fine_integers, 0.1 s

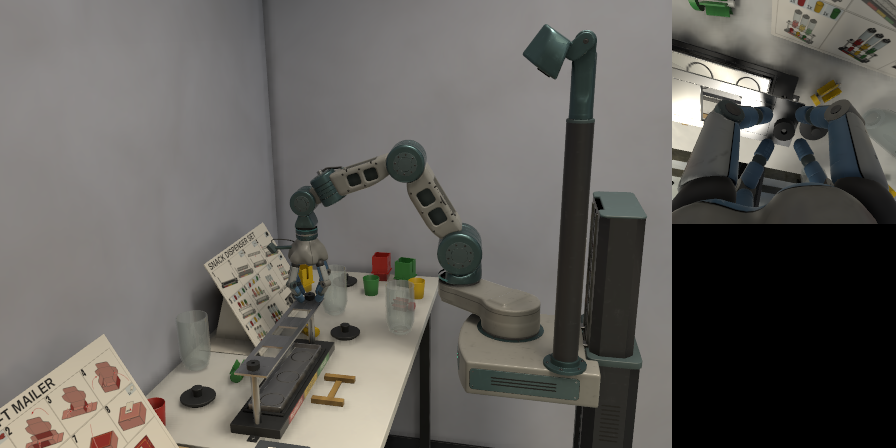R 595 -61 176, 0 0 -100, -47 -88 0, 47, tips 0 -33 157, 34 0 157, 0 33 158, -33 0 157. Base. Camera 28 1516 851, 28 -92 -28, -96 -28 -4
59536,-6142,17558,30467,-7616,15,4735,0,-3328,15749,3394,0,15726,0,3307,15770,-3326,0,15733,0,0,0

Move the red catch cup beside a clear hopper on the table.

59541,-6141,18249,30469,-7615,20,4712,0,-3318,15752,3478,0,15667,0,3294,15777,-3307,0,15739,4,1,3
